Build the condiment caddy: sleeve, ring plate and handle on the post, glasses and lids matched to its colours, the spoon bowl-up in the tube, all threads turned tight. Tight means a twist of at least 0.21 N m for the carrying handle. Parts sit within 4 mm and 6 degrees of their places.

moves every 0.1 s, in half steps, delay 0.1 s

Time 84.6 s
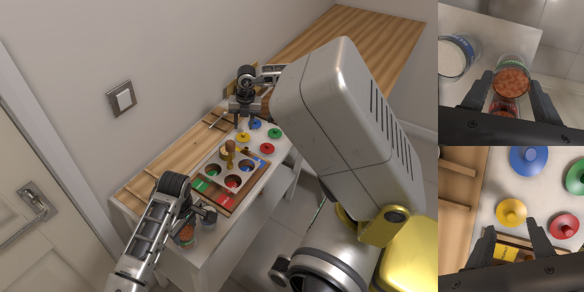C546 R514680443500600499600500491044e585619434 L468680337500600500442500419053e450636268

L500500500500500500490
L500500500500500500490
hold
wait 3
L500480500
L501456502
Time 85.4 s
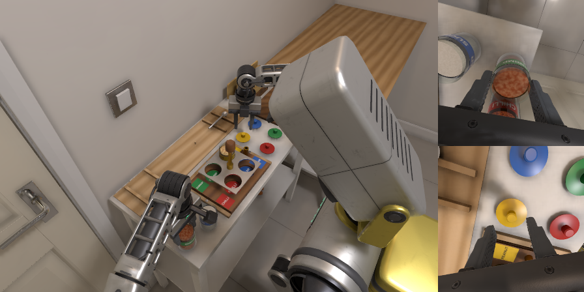C546 R514680443500600499600500491044e585619434 L468680337500600500442500419053e450636268

L503428510500496500500e496456514
Re500500500 L505410519500490500500e497432525
L513410538500480500500e503418542
L518426557500470500500e509426559
L523452576500460500500e515450576
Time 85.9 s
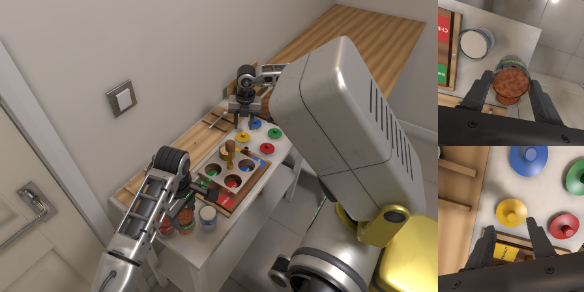C546 R514680443500600499600500491044e585619434 L469662341500600500449500414053e449622274

L529474590500454500500
L531496596501450502500
R500502500 L531512596501450502500
L531518596501450502500
L531520596502450499500
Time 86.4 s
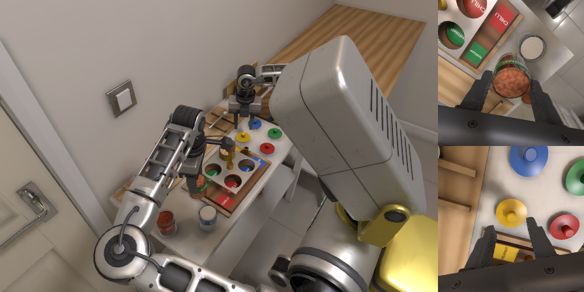C546 R514680443500600499600500491044e585619434 L477656365500600499489499401053e456614297

L530520597502450499500
L527520594501452502500
L524518578501458502500e555500568
L519516559501468502500e547500552
L509520536503482500500e527508530
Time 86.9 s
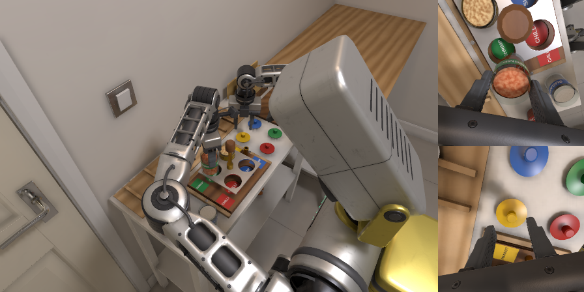C546 R514680443500600499600500491044e585619434 L485661389500600499533499406053e470615320

L503524516503492500500e509512514
L501516504
L503506500500500500500
hold
hold
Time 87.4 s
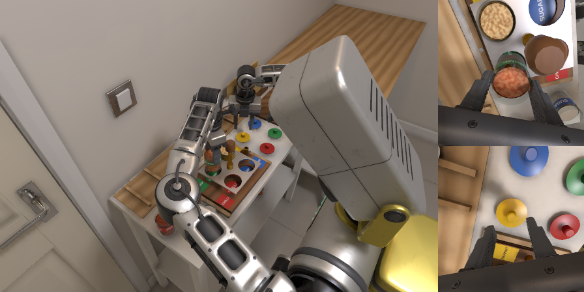C546 R514680443500600499600500491044e585619434 L486666394500600500542500409053e473617324

L497508497
L499518496
L500526497
L500530500498500501500
L499534498
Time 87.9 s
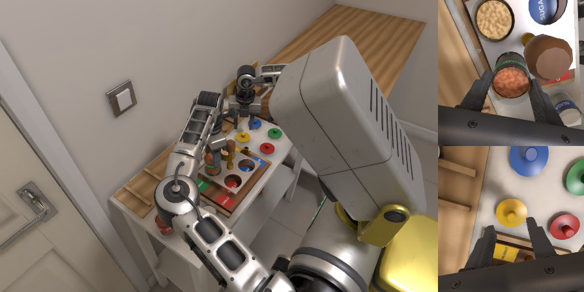C546 R514680443500600499600500491044e585619434 L486669394500600500542500409053e472619323

L500534500
L500528500
L500520500
hold
hold
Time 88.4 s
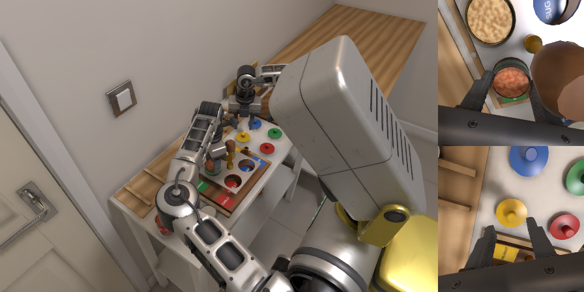C546 R514680443500600499600500491044e585619434 L486677394500600499542499409053e472623324

hold
L500502500500500500513
hold
hold
hold
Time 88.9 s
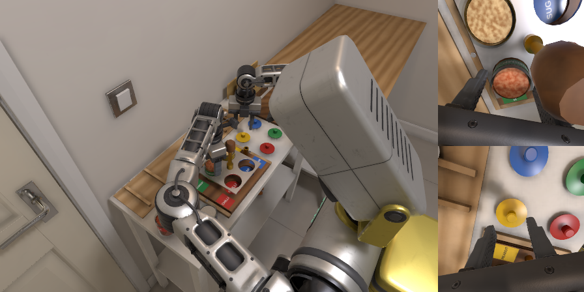C546 R514680443500600499600500491044e585619434 L486678394500600500542500409066e472624323

L500488500
L500466500
L495450494500504500500
L489448483500510503500e489466483
L474462465499522506500
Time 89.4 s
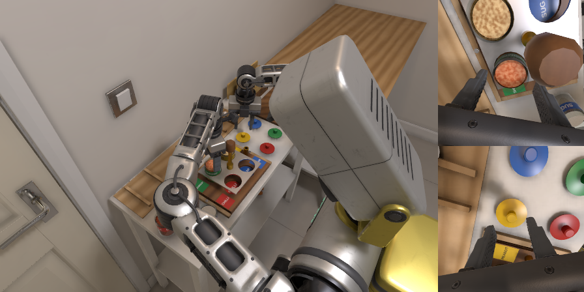C546 R514680443500600499600500491044e585619434 L485670393499600499540500408066e472621323

L459484443502538509500
L444500424502548512510
L436506415500554513500
L435506414500556513500e447494406
L437506412500556513500
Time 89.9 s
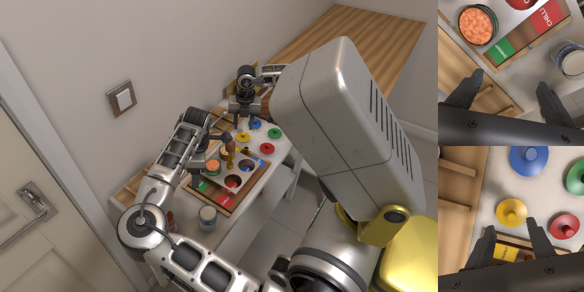C546 R514680443500600499600500491044e585620434 L472667375490599503500503400076e459617306

L437506412500556513500
L438506414500556513500
L443506420500552513500
L452504434500544510500
L466510455499530506500
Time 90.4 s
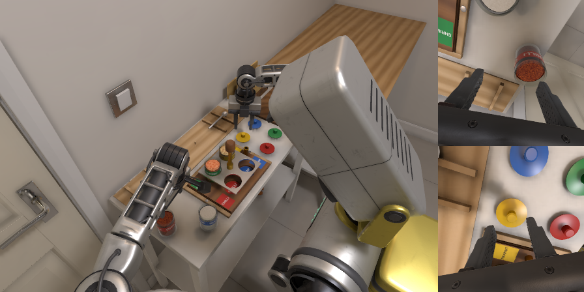C546 R514680443500600499600500491044e585619434 L456669352481597512451501413076e450618278

L484520477500516503500
L494520492
L499510498498502501500
hold
L500500500
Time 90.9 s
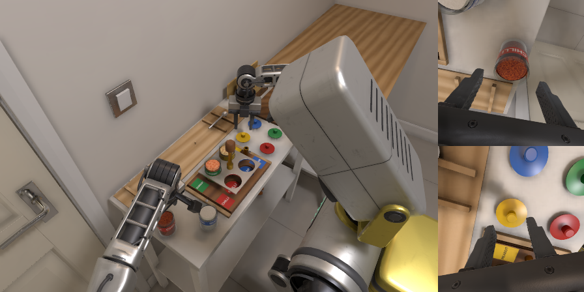C546 R514680443500600499600500491044e585619434 L453672347481597514441500419076e449621269

hold
L500508500
L500522500502498499500e500500497
L500532500e500506500
L500534500
L500530500
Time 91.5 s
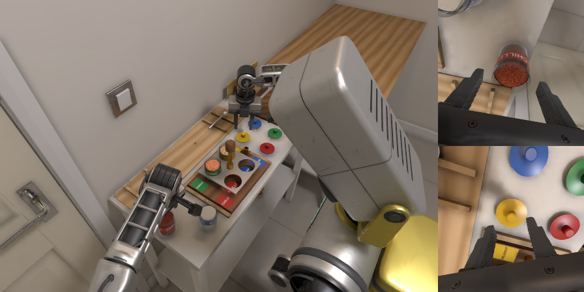C546 R514680443500600499600500491044e585620434 L452677347481597514442500418076e449622269

L500516500
hold
hold
L500500500501500502460
L500500500501500502460
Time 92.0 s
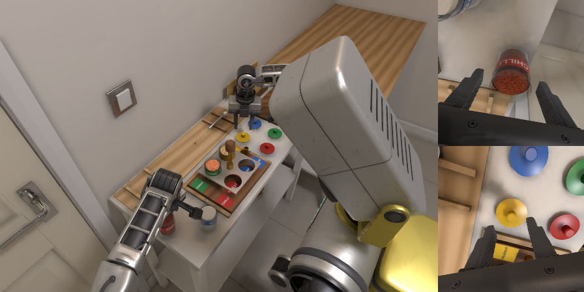C546 R514680443500600499600500491044e585619434 L453680347481597514442500418074e449624269

L500500500500500500460
L500500500499500498490
L500500500500500500490
L500500500500500500490
hold
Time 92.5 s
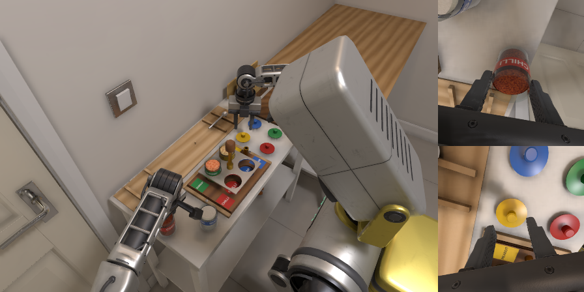C546 R514680443500600499600500491044e585619434 L453680347480597515442501418054e449624269

hold
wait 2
L501482502
L505466506500502500500
L519464523500508500500
L537470542500514500500
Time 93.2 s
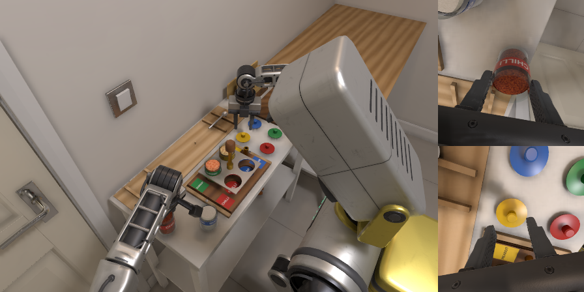C546 R514680443500600499600500491044e585619434 L453677348481597515442501419054e449622269

L556470563500518500500
L568470574501524502500
L574470576501526502500e518478583
L581470571500526500500e525478585
L587468563500526500500e528478575
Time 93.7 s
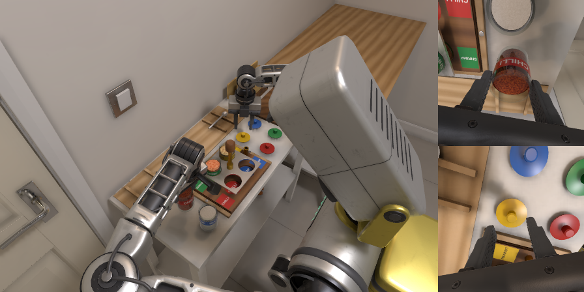C546 R514680443500600499600500491044e585619434 L468669364483597518428500431054e452618287

L594468555500526500500e531478570
L596468548501526502500
L597472540500526500500
L582484531500522500500
L563498524502516499500
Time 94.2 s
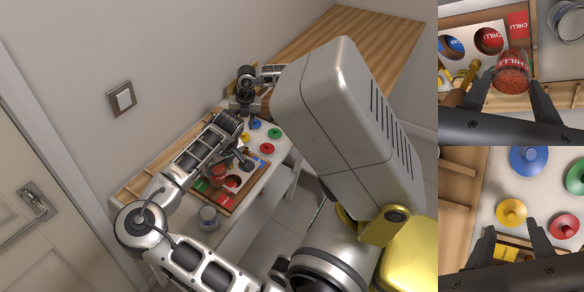C546 R514680443500600499600500491044e585619434 L493661379488597521413500451054e461613307

L535518515502510499500
L515532506
L503524500
hold
hold
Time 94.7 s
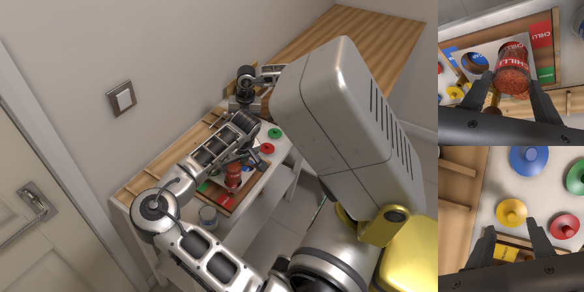C546 R514680443500600499600500491044e585619434 L502665383490597522409500458054e464615313

L500508500
L500518500
L500528500
L500532500
L500536500
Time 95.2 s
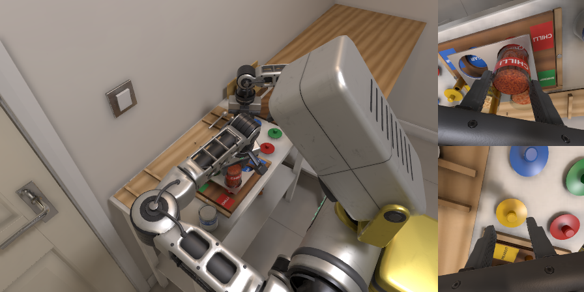C546 R514680443500600499600500491044e585619434 L502669383490597522409500458054e464617313

L500534500e498514501
L502528499e499506498
L502518499
L500508500
L500502500
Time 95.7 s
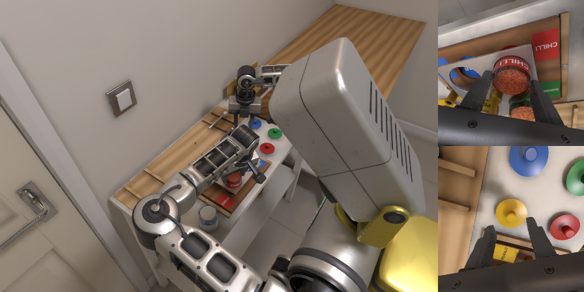C546 R514681443500600499600500491044e585620434 L502677383490597522409500458054e464621313

hold
hold
L500502500500500500512
hold
hold
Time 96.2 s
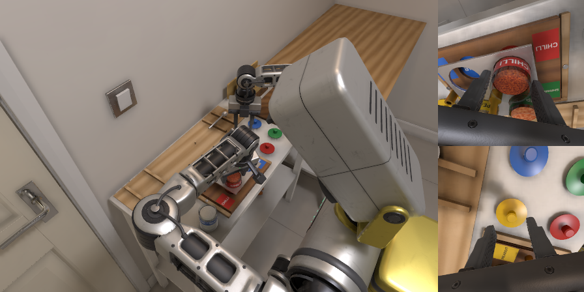C546 R514680443500600499600500491044e585620434 L502677383490597523409500458066e463621313

hold
L500488500
L500466500
L495450494
L488448482503500500500
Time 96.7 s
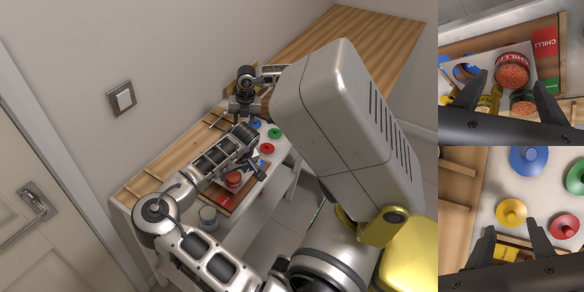C546 R514680443500600499600500491044e585620434 L502673382490597523409500458066e464619313

L475464463
L460488437504500502500
L450504419507502505510
L445510410508502504500e456502394
L446510415507500502500e463502391
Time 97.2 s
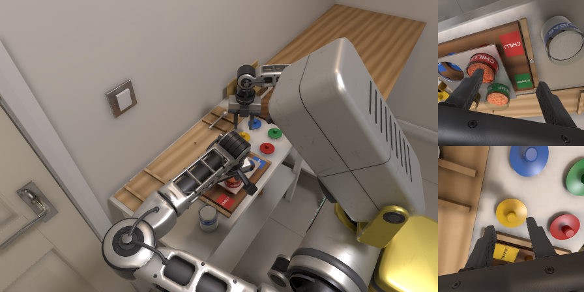C546 R514680443500600499600500491044e585620434 L493667367488595528409500459076e456617299

L453508422505500503500e475512402
L465514444503500503500e486514429
L480522470
L494520489500500500500
L499510498
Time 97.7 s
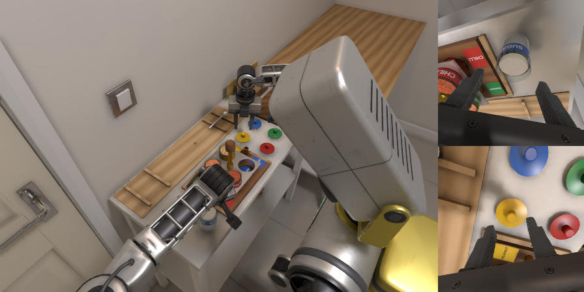C546 R514680443500600499600500491044e585619434 L483671352486594531409500459076e450619276

hold
hold
L500516500
L498532501
L500538500
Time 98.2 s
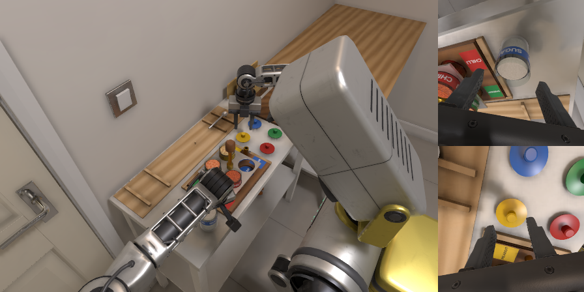C546 R514680443500600499600500491044e585619434 L483674352486594531409500459076e450621276

L500532500
L500520500
L500510500
hold
L500500500
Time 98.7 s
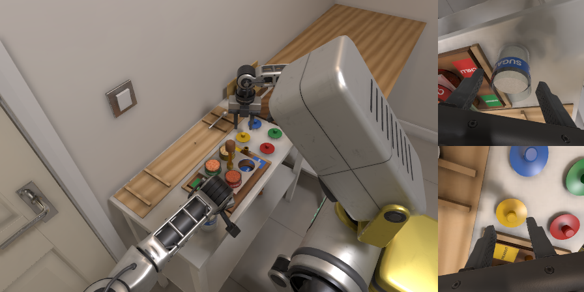C546 R514680443500600499600500491044e585619434 L483680352486594531409500459076e449625276

L500498500498500501460
L500500500498500501460
L500500500500500500460
L499502498500500500490
L500502500500500500490
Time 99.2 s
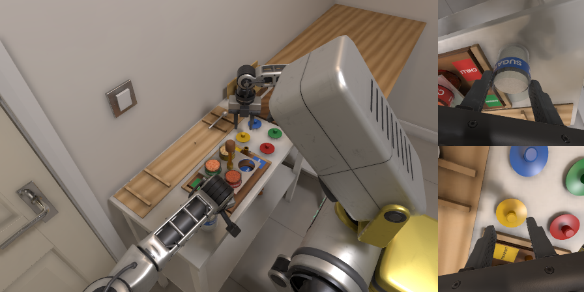C546 R514680443500600499600500491044e585619434 L483680352486594531409500459053e449624276

L500502500500500500490
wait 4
L500478500
L503454503500498500500
L516432510500496500500
L535424518500492500500e510452541
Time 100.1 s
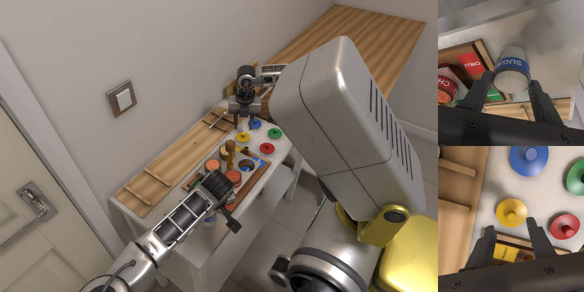C546 R514680443500600499600500491044e585619434 L484674352485594530409500458053e450622277

L558438530501484502500e519450572
L578462540501478502500e531460599
L589484546500476500500e544470611
L593494548500476500500e555476612
L591498552502476499500e567482608
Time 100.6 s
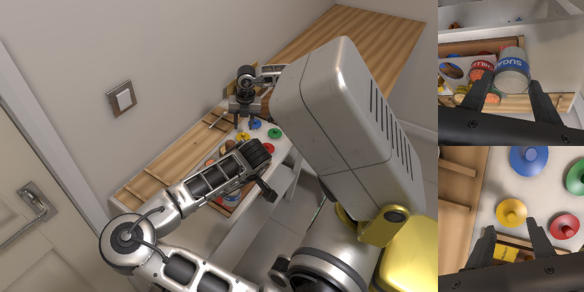C546 R514680443500600499600500491044e585619434 L502663362480594527418499443053e456611298

L585498560502474499500
L568500571500474500500
L547498580500474500500
L512498588503478500500
L482498592503484500500
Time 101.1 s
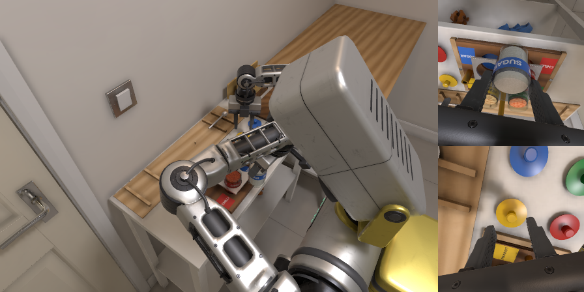C546 R514680443500600499600500491044e585619434 L520662381474594521434499425053e476608324

L467500583502488499500
L467502568500490500500
L477510542501494502500
L488518520
L494516505
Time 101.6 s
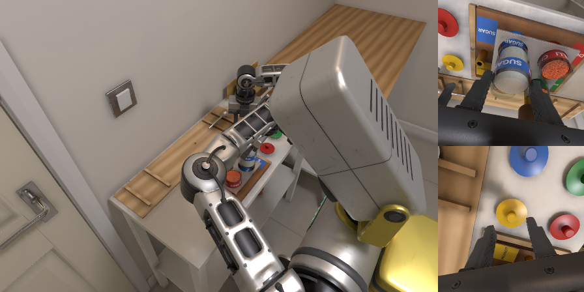C546 R514680443500600499600500491044e585619434 L514664398472594519442499418053e485611331

hold
hold
hold
L500506500
L500516500
L500528500500500497500e498506501
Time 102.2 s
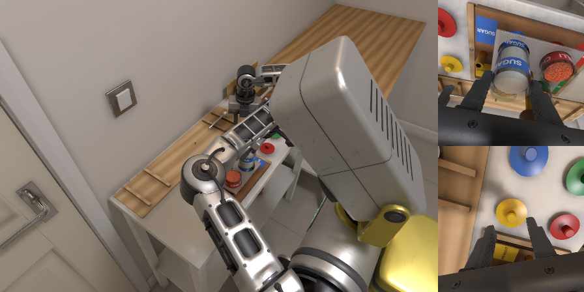C546 R514680443500600499600500491044e585619434 L513667399472594519442499419053e484613331

L500532500e500508503
L500534500500500500500e498514501
L502532499
L502526499
L500518500
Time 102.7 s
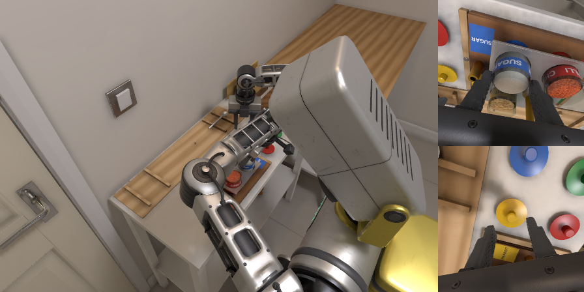C546 R514680443500600499600500491044e585619434 L514675399472594519442500418053e484616332

L500508500
hold
L500500500
hold
L500500500500500500513
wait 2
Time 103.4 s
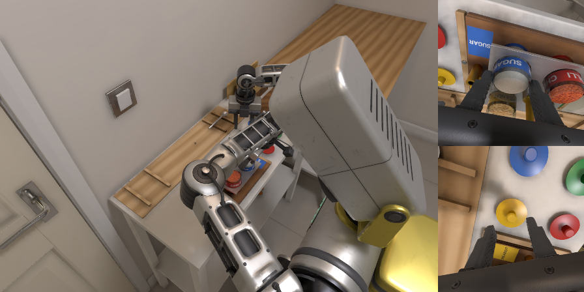C546 R514680443500600499600500491044e585619434 L514677399472594519442500418057e484618332

hold
L500498500
L500480500
L499460498
L494450492499500498500
L486452480497500497500
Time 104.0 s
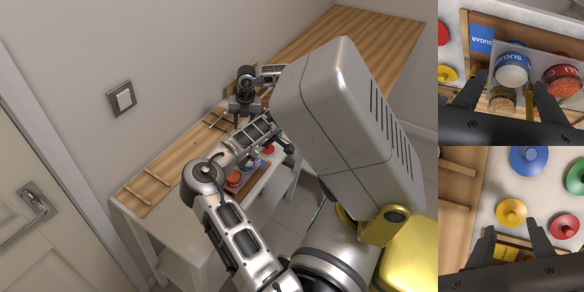C546 R514680443500600499600500491044e585619434 L514673399472594520442500419066e484616332

L473468457495500494500
L460486435494500492484
L450498422494500489500e430500439
L446502418491500489500e429502429
L442504418490500488500e434504422
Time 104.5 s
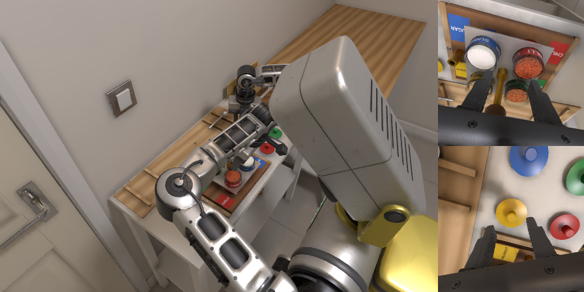C546 R514680443500600499600500491044e585619434 L505666385478596516442500419050e471613321

L434504422490500488500
L428502427491500489500
L426502431491500489500
L426504434490498488500
L423502436490498488500
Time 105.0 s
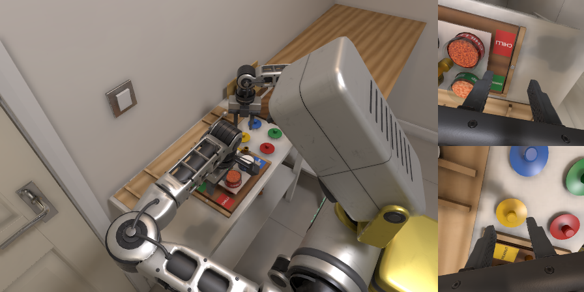C546 R514680443500600499600500491044e585620434 L487666365489599509442500419050e456615299

L421500440491500489500
L423502444492500491500
L439502457494500492500e490502446
L459500471495500494500
L479500486
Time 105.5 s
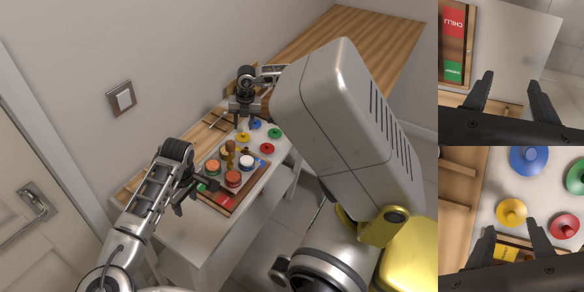C546 R514680443500600499600500491044e585620434 L468667349499600502442501419050e450619279

hold
hold
hold
hold
R501520502502500499500
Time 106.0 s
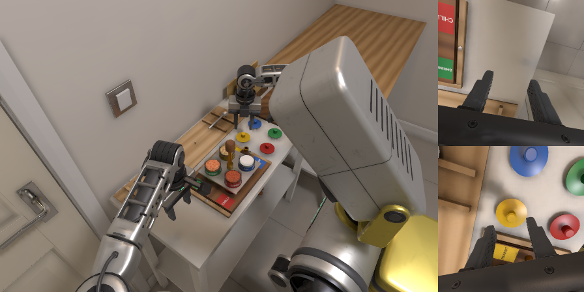C546 R514680443500600499600500491044e585620434 L465667347501600500442501418050e450619277

R503542500
R503550500 L500500500
R500544500501502502500
R500526500
R500510500500500500500
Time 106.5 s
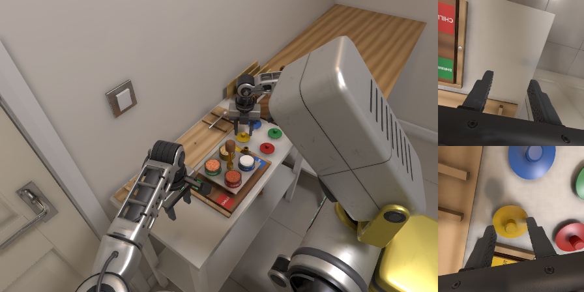C546 R514689443500600500600500490044e584623434 L465667347500600500442500419050e450619277

hold
hold
R500500500500500500460
R500500500500500500460
R500500500500500500473
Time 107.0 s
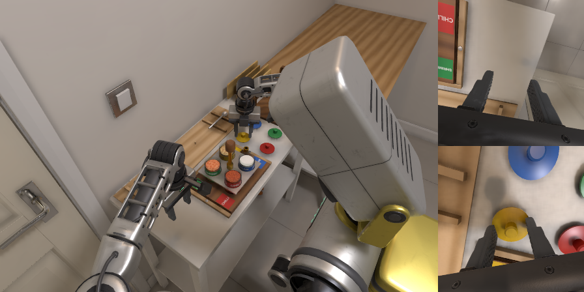C546 R514691443500600500600500490027e584623434 L465667347500600500442501418050e450619277

hold
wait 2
R500482500
R499460496
R494434487
R487420474
